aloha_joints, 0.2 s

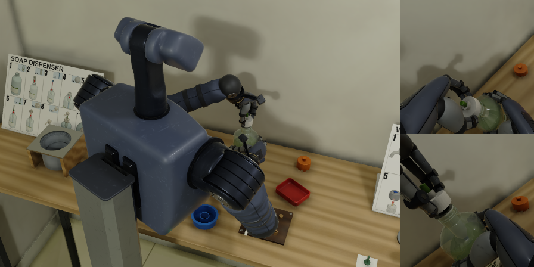R joints 27 -2 -54 56 -48 -15 148, 605 142 944, 31 85 -42, 94 -34 0, 88, tips 15 -3 124, 21 103 125, 4 96 126, -12 98 122, -27 94 108. L joints 39 21 -42 96 13 -87 50, 603 138 1059, 0 0 -100, -98 -18 0, 37, tips 15 -20 125, 24 -71 125, 6 -71 125, -10 -43 56, -22 -42 51. Torso joints 896. Base. Camera -577 -716 2201, 57 52 -64, 67 -74 -1
[0.673, 0.372, -0.734, 1.673, 0.221, -1.519, 0.873, 0.38, 0.015, -0.020, 0.125, 0.024, -0.071, 0.125, 0.006, -0.071, 0.125, -0.010, -0.043, 0.056, -0.022, -0.042, 0.051, 0.472, -0.031, -0.936, 0.983, -0.834, -0.264, 2.578, 0.91, 0.015, -0.003, 0.124, 0.021, 0.103, 0.125, 0.004, 0.096, 0.126, -0.012, 0.098, 0.122, -0.027, 0.094, 0.108, 0.896, 0.000, 0.000, 0.000]

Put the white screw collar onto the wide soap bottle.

[0.660, 0.370, -0.739, 1.661, 0.209, -1.496, 0.879, 0.22, 0.017, -0.040, 0.120, 0.023, -0.062, 0.123, 0.006, -0.061, 0.122, -0.010, -0.043, 0.055, -0.021, -0.041, 0.051, 0.475, -0.029, -0.945, 0.984, -0.821, -0.269, 2.573, 0.75, 0.016, 0.030, 0.124, 0.021, 0.089, 0.128, 0.004, 0.085, 0.125, -0.012, 0.094, 0.122, -0.028, 0.095, 0.106, 0.896, 0.000, 0.000, 0.000]
